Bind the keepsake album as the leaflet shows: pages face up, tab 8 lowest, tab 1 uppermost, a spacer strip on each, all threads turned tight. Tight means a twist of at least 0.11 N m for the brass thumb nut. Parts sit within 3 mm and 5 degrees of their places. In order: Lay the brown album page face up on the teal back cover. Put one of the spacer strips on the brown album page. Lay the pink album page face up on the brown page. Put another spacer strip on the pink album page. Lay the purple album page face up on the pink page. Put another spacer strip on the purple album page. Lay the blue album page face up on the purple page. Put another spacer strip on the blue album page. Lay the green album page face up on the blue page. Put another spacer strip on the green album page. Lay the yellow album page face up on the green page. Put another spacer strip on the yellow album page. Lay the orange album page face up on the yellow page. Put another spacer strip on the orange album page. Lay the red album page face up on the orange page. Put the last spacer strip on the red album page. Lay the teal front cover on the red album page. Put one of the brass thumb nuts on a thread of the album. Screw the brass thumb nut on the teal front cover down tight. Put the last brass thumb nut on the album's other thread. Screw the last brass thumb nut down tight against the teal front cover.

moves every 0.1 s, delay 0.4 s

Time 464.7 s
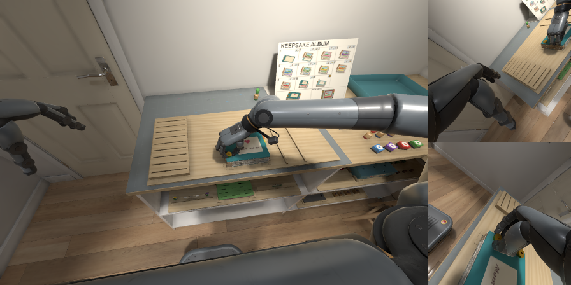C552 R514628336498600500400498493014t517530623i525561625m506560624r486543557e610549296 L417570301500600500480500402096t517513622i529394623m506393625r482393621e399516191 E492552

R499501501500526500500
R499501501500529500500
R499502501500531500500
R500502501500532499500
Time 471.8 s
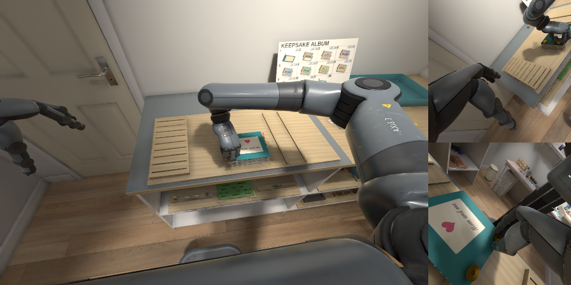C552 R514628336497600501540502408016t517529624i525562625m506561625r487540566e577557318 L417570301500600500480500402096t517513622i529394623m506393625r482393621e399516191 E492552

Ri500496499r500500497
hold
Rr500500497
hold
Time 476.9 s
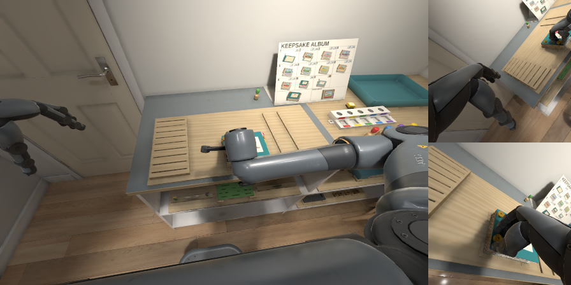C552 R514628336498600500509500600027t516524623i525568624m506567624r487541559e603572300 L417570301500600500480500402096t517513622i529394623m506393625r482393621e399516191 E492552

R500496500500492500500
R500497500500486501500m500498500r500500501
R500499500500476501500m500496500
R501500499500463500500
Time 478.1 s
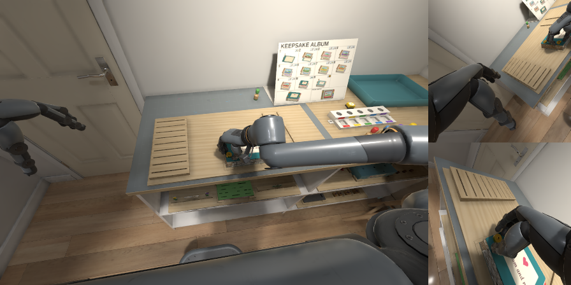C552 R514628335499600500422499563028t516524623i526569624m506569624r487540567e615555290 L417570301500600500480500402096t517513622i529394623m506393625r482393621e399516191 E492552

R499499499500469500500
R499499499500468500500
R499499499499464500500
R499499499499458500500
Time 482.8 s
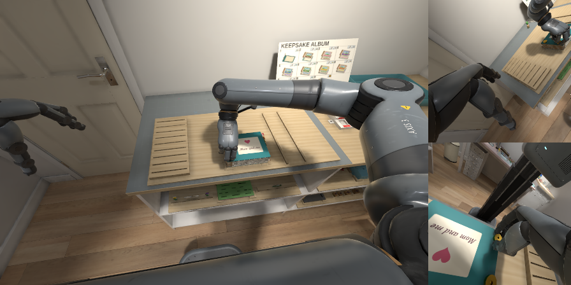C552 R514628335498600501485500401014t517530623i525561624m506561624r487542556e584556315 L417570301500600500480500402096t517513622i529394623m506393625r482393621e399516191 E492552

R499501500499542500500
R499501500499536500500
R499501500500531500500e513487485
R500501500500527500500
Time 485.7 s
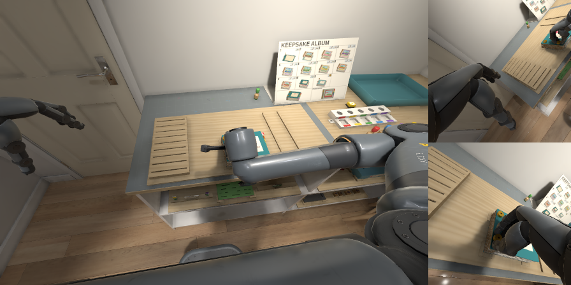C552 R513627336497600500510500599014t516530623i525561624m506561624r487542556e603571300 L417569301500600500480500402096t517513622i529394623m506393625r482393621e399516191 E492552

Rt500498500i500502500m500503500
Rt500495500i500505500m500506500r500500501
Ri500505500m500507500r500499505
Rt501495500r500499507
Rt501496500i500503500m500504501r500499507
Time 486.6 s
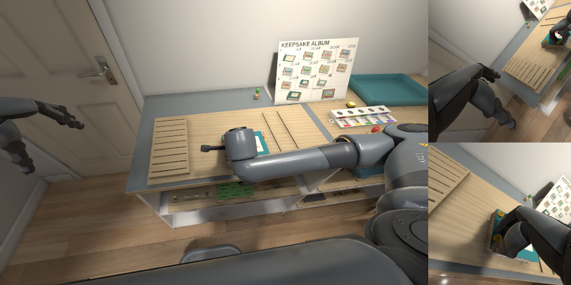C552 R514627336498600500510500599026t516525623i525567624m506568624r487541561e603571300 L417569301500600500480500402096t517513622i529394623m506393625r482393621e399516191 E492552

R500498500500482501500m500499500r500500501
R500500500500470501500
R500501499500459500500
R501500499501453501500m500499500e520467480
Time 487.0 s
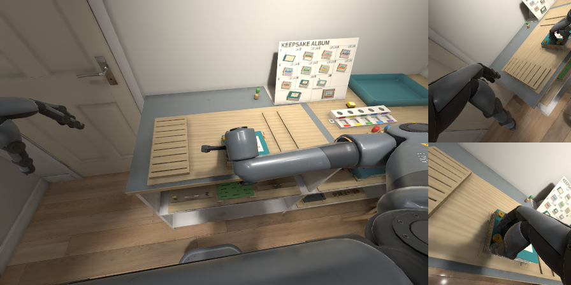C552 R514627336498600500507500600031t517522623i526569624m506570625r487540566e604570300 L417569301500600500480500402096t517513622i529394623m506393625r482393621e399516191 E492552

R501499499501453501500
R500499500500455501500
R500499500500458501500
R500499500500462501500
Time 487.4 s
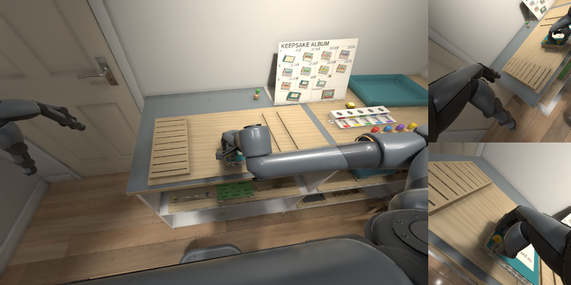C552 R513627336499600500457500590029t517524623i526569624m506570625r487540567e613559292 L417570301500600500480500402096t517513622i529394623m506393625r482393621e399516191 E492552

R500499500500465501500
R500499500500468501500
R500499500500470501500
R499499499499469500500
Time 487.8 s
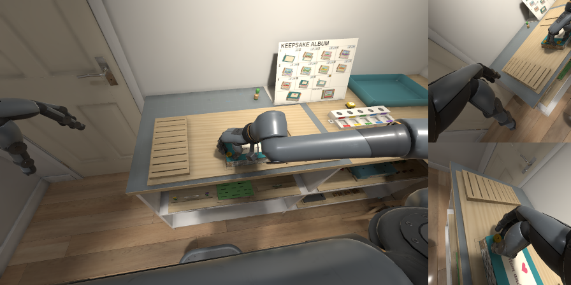C552 R514627335499600500414499551028t517524623i526569624m506569625r487540567e615550290 L417570301500600500480500402096t517513622i529394623m506393625r482393621e399516191 E492552

R499498499499467500500
R499499499500462500500
R500499499500457500500e478512523
R500499499500452500500
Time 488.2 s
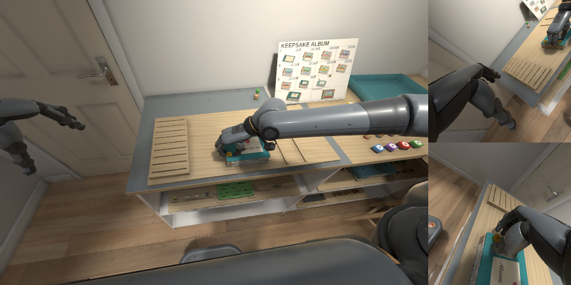C552 R514627336498600501400498506028t517524623i526569624m506569625r487540567e611544295 L417570301500600500480500402096t517513622i529394623m506393625r482393621e399516191 E492552

R499499500500448500500
R499500499500447500500e462510527
R500499500500447499500
R500499500501448499500
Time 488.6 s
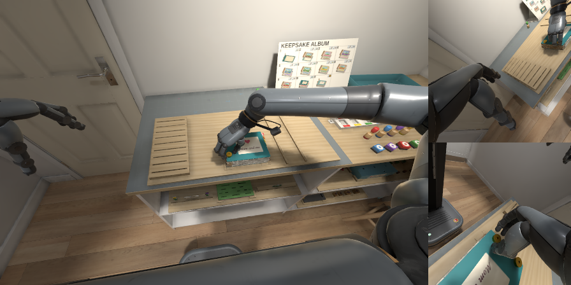C552 R514627336498600501417499445028t517524623i526569624m506569625r487540567e601550305 L417570301500600500480500402096t517513622i529394623m506393625r482393621e399516191 E492552

R500500499501450499500e466504516
R500500499500460499500
R500500500500474499500
R500501500501483499500
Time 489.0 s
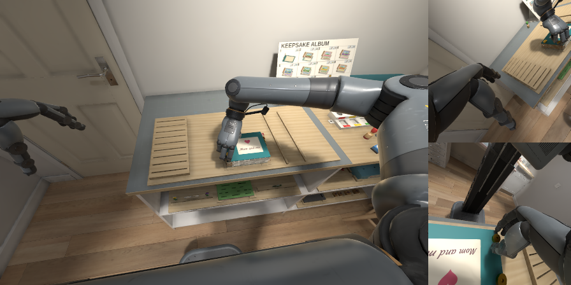C552 R514627336497600501470500405028t517524623i526569624m506569625r487540567e589553313 L417570301500600500480500402096t517513622i529394623m506393625r482393621e399516191 E492552

R501503500501487499500
R500504500500492499500
R500502500
hold
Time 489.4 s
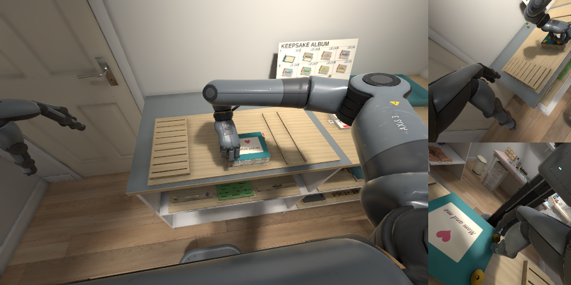C552 R514627336497600500528501404028t517524623i526569624m506569625r487540567e579555318 L417570301500600500480500402096t517513622i529394623m506393625r482393621e399516191 E492552

hold
Rm500499500
Rt500504500i500496500m500495500
Rm500495500
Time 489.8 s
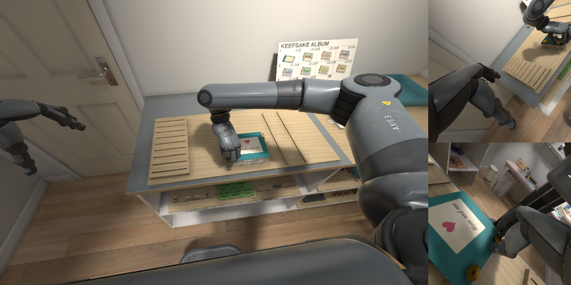C552 R514629336498600500540501408028t517524623i526569624m506569625r487540567e577555319 L417570301500600500480500402096t517513622i529394623m506393625r482393621e399516191 E492552

Rt500504500m500495500
Rt500503500i500496500m500495500
Rt500503500i500496500m500495500
Rt500503500i500496500m500495500
Rt500499500i500496500m500500499
Rt500501500i500501500m500498499
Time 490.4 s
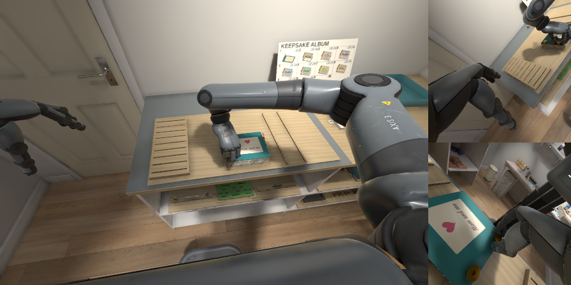C552 R514629336498600500539501408020t517528623i525566624m506564625r487540567e577555319 L417570301500600500480500402096t517513622i529394623m506393625r482393621e399516191 E492552

Rt500505499i500499500m500496499r500500499
Rt501508498i500498499m500495498r500500497
Ri500497499m500495498
Rt501508498i500496499m500494498r500500497
Rr500500497
Rr500500497
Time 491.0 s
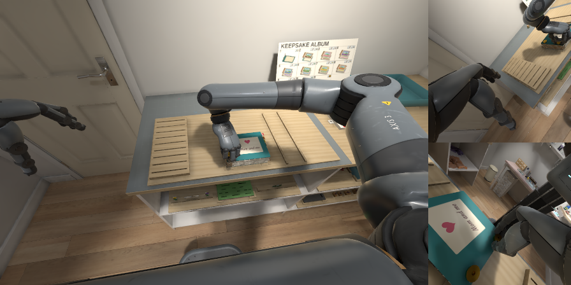C552 R514629336498600500539501408016t517529624i525563625m506561625r487540566e577555319 L417570301500600500480500402096t517513622i529394623m506393625r482393621e399516191 E492552

Rr500500497
Rr500500497
Rt501508498
Rr500501498
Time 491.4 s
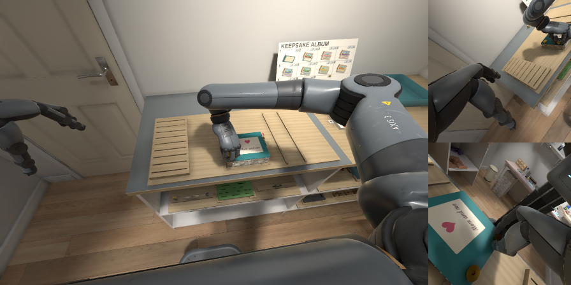C552 R514629336498600500539501408014t517530623i525562624m506560625r487540562e577555319 L417570301500600500480500402096t517513622i529394623m506393625r482393621e399516191 E492552

Rt501509498i500496499r500501498
hold
R500500500500508500500r500501499
R500500500500519500500e509498497
R500500500500532501500
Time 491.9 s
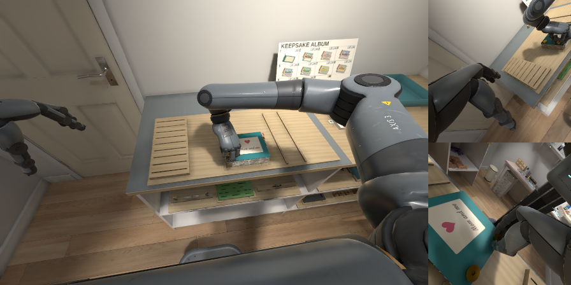C552 R514629336498600500539501408014t517530623i525561625m506560625r487541558e577555319 L417570301500600500480500402096t517513622i529394623m506393625r482393621e399516191 E492552

R500500499499543501500
R500500499499549500500t500510497i500495498m500494497r500501499e533495485
R500500499499552500500t500509498i500496499
R500500499499553500500t501510498
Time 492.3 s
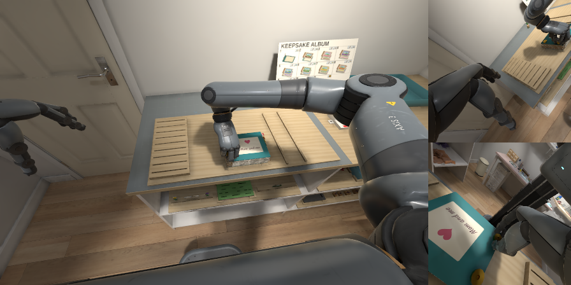C552 R514628336498600500521501402014t517530623i525562625m506560625r487542557e578555318 L417570301500600500480500402096t517513622i529394623m506393625r482393621e399516191 E492552

R499501499499552500500e534490475
R500501500499548501500t501511497
R500501500499543501500
R500501500500536500500e520487480
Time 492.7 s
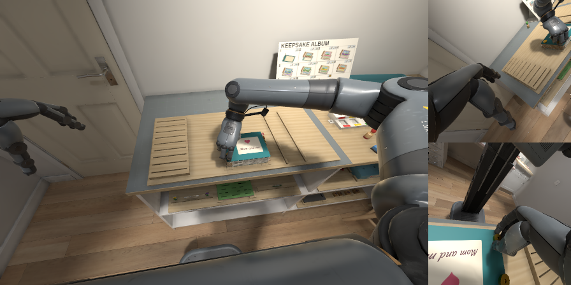C552 R514628335498600501449500414014t517530623i525561624m506560625r486543556e591553312 L417570301500600500480500402096t517513622i529394623m506393625r482393621e399516191 E492552

R499501500500530500500
R499501500500527500500
R500501500500524501500
R500502500500523501500
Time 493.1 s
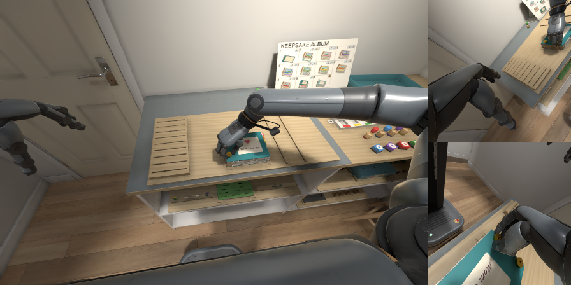C552 R514628336498600500406499466014t516530623i525561625m506560625r486543556e604549302 L417570302500600500480500402096t517513622i529394623m506393625r482393621e399516192 E492552

R500502500500523500500
R500502501500523500500
R500502501500523500500
R500502501500525500500t503510497i500495498m500495498
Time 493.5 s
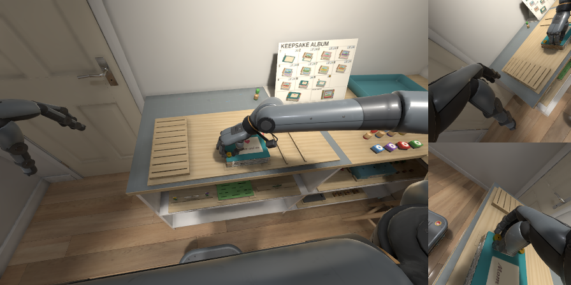C552 R514628336498600500400498504014t516530623i525561625m506560625r486543556e609545296 L417570301500600500480500402096t517513622i529394623m506393625r482393621e399516192 E492552

R500502501500528500500
R500502501500531500500
R500502501500533500500
R500502501500531500500e496519504
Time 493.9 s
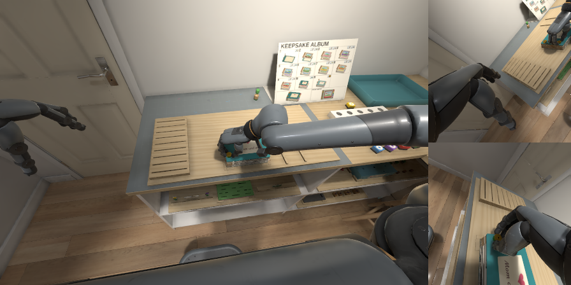C552 R514628336498600500407498537014t516530623i525561625m506560625r486543556e613546292 L417570302500600500480500402096t517513622i529394623m506393625r482393621e399516192 E492552

R501502502500528499500
R501501502500520499500
Ri500498499
hold
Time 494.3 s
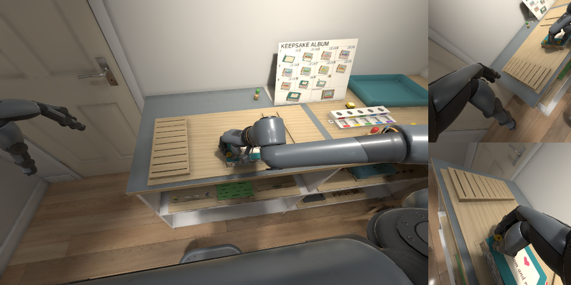C552 R513628335497600500437498578014t516530623i525560624m506560625r486543556e614556291 L417570302500600500480500402096t517513622i529394623m506393625r482393621e399516192 E492552

Rt505511498i500498500
Rt505512497m500494498
Rt505519494i499493498m500491496r500499501
R500501501500501500500t506524492i499490497m500489496
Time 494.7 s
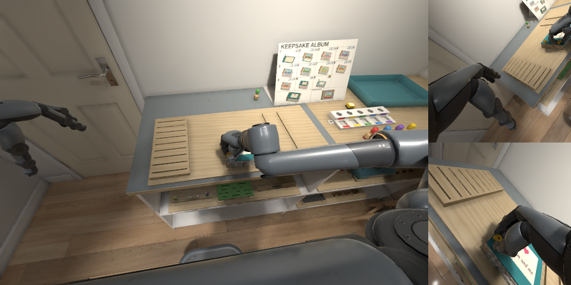C552 R514629336497600500451499587014t515529623i525560624m506560625r486543556e613559292 L417571301500600500480500402096t517513622i529394623m506393625r482393621e399516192 E492552

R500501501500505500500
R500501501500512500500m500490496r500501500
R500502501500516500500t506524492
R500502501500517500500i499490496
R500501501500512499500
hold
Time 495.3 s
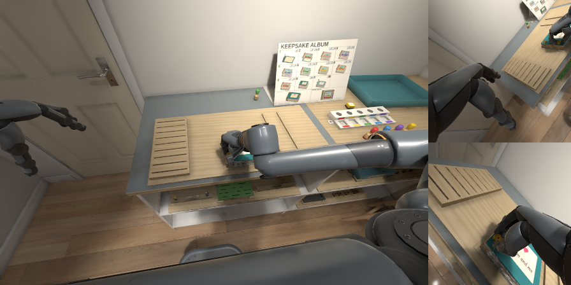C552 R514629336497600500456499590012t516530623i525560624m506558625r487542557e613560292 L417570302500600500480500402096t517513622i529394623m506393625r482393621e399516192 E492552

hold
hold
R500502501500507500500t509526490
R500502501500514500500t509527490i499489496m500489495e492506509
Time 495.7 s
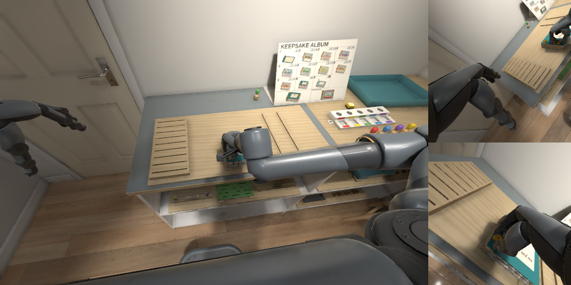C552 R514629336498600501474499596013t515530623i525560624m506559625r486543557e610564295 L417570301500600500480500402096t517513622i529394623m506393625r482393621e399516192 E492552

R500501500499517500500m500490495
R500501501499517500500
R500501501500517500500m500489495
R500501500500516500500
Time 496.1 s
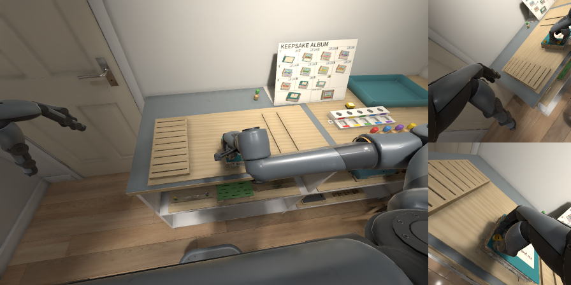C552 R514629336498600501480499598012t515530623i525560624m506558625r486543557e609565295 L417570302500600500480500402096t517513622i529394623m506393625r482393621e399516192 E492552

R500501500500510500500
hold
hold
Rt508520493i499492497m500492496
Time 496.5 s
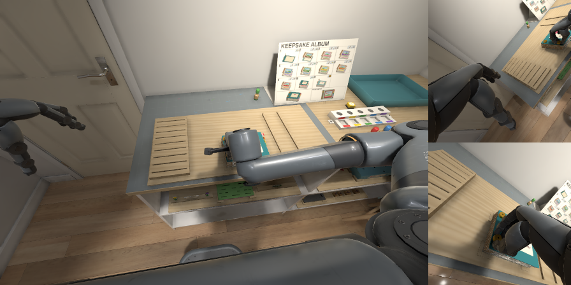C552 R514628336497600501505500600012t515530623i525559624m506559625r486543557e605568299 L417570302500600500480500402096t517513622i529394623m506393625r482393621e399516191 E492552

R500501501t503507498i500497499m500497499
Rt500499500i500501500m500501500
Rt500499500
Rt500499500i500502500m500502500
Rt501498500i500502500m500503500
Rt501495500i501506500m500508500r500499501
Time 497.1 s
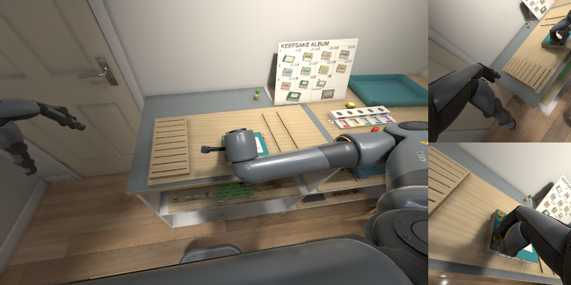C552 R514628336497600501510500600014t514529623i525560624m506559624r486543557e603570300 L417570301500600500480500402096t517513622i529394623m506393625r482393621e399516191 E492552

Rt502489500i501512500m500515500r500499505
Rt503487500i501511500m500518499
Rt503488500m500515499r500499505
Rt502496501i500504501m500510500r500499505
Rt500502501i500503501m500501501
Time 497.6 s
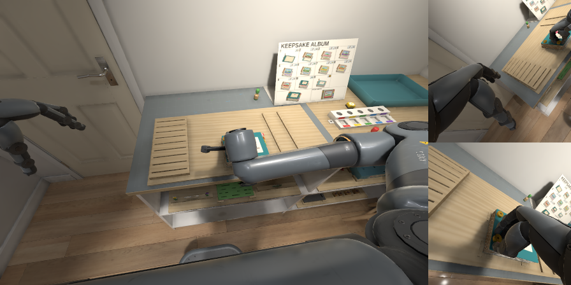C552 R514628336497600501510500599020t514527623i525563624m506563624r486543557e603570300 L417570301500600500480500402096t517513622i529394623m506393625r482393621e399516191 E492552

Rt499504500i500503501m500495501r500499503
R500499500t499504500m500494501r500499502
R500495500i500503500m500494500
R500488502t500501500i500501500
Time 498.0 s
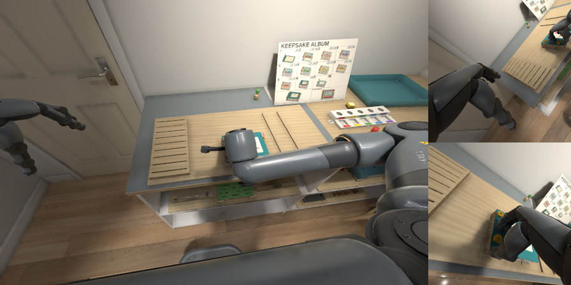C552 R514628336497600501510500599047t517514623i526573624m506581623r487541563e603570300 L417570301500600500480500402096t517513622i529394623m506393625r482393621e399516191 E492552

R501482504i500499500m500499500
R504477508
R508474514500499499500
R515474521499497499500
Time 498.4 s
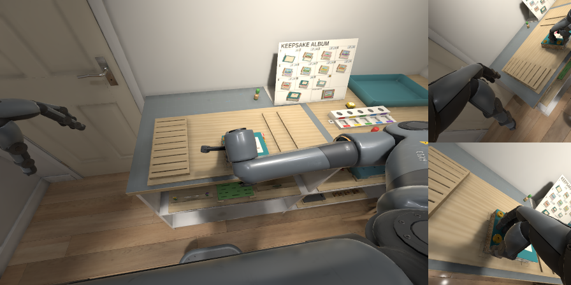C552 R514627336497600501510500599041t517518624i526576625m506576625r487540566e603569300 L417570301500600500480500402096t517513622i529394623m506393625r482393621e399516191 E492552

R521474528499495500500e515472488
R526476531500494500500e517471484
R527478533501494499500
R527480531500494499500
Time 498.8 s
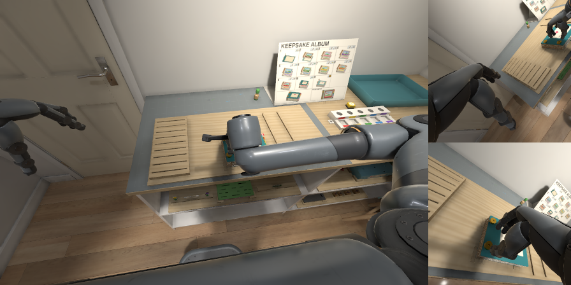C552 R515618339498600501510500600040t517519624i526575625m506575625r487540567e605564300 L417570301500600500480500402096t517513622i529394623m506393625r482393621e399516191 E492552

R524482528500494500500
R518487521500496500500
R512492514500497500500
R505496507
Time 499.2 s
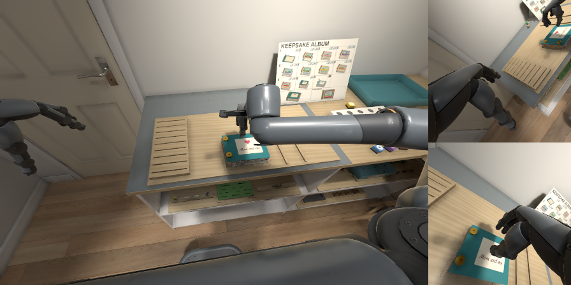C552 R526608353499600500502500600040t517519624i526575625m506575625r487540567e612553294 L417570301500600500480500402096t517513622i529394623m506393625r482393621e399516191 E492552

R502498502
hold
hold
hold
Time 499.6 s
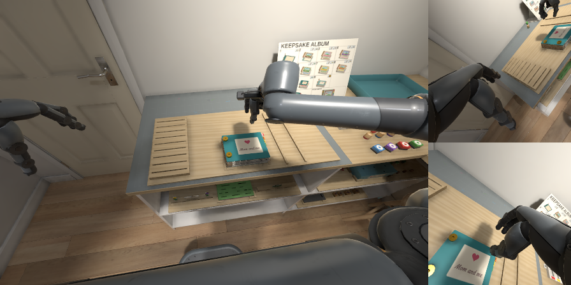C552 R534602362500600500494500600040t517519624i526575625m506575625r487540567e614548290 L417570301500600500480500402096t517513622i529394623m506393625r482393621e399516191 E492552

hold
hold
hold
hold
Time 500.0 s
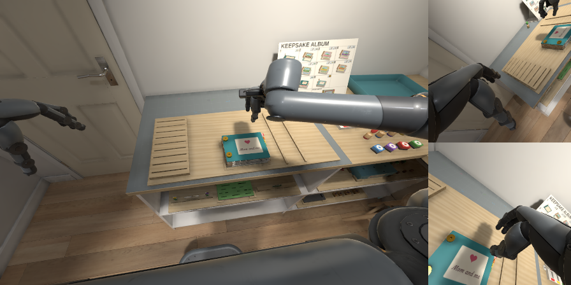C552 R534602363500600500494500600040t517519624i526575625m506575625r487540567e615548290 L417570301500600500480500402096t517513622i529394623m506393625r482393621e399516191 E492552

hold
hold
hold
hold
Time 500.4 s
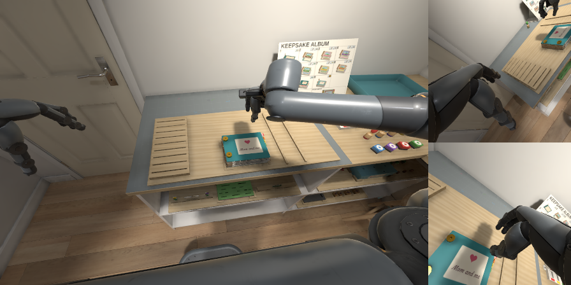C552 R534602363500600500494500600040t517519624i526575625m506575625r487540567e615548290 L417570301500600500480500402096t517513622i529394623m506393625r482393621e399516191 E492552

hold
hold
hold
hold
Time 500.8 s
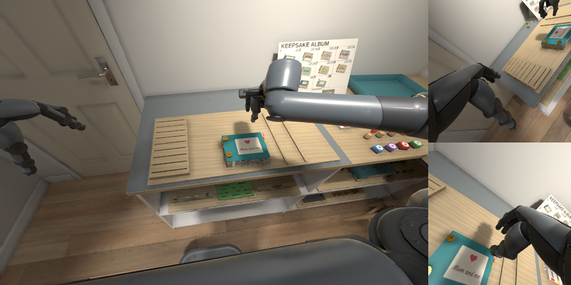C552 R534602363500600500494500600040t517519624i526575625m506575625r487540567e615548290 L417570301500600500480500402096t517513622i529394623m506393625r482393621e399516191 E492552

done
